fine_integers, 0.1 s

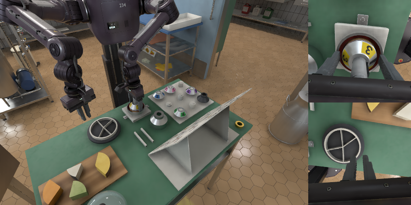R 550 -323 1007, 1 0 -100, 39 -92 0, 13. L 470 -71 900, 1 1 -100, -99 -16 -1, 81. Base. Camera 1103 -301 1505, -66 36 -67, 48 88 0
54962,-32273,100697,30773,6162,106,1288,47047,-7064,89979,-23859,20207,16,8069,0,0,0

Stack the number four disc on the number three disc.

54933,-32280,100706,30774,6164,105,1288,47040,-7096,90754,-23860,20207,10,8570,-9,3,0
